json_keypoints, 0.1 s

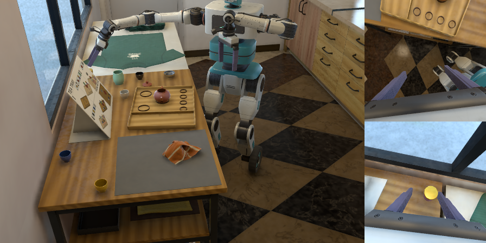R 513 -764 965, 34 -46 -82, -81 -58 0, 85. L 395 91 1035, 0 0 -100, -62 -78 0, 128. Base. Camera 2206 705 1872, -76 -38 -53, -43 90 -3
{"right": {"points": [472.6, -708.3, 1063.2, 555.7, -733.2, 965.0, 470.3, -794.7, 964.7]}, "left": {"points": [395.5, 90.9, 1155.2, 349.2, 32.9, 1035.3, 441.4, 148.6, 1035.1]}, "base": [0.0, 0.0, 0.000]}

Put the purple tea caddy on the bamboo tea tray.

{"right": {"points": [469.4, -732.5, 1040.3, 552.8, -757.7, 942.5, 467.5, -819.2, 942.1]}, "left": {"points": [395.5, 90.7, 1155.2, 349.2, 32.8, 1035.3, 441.4, 148.6, 1035.1]}}
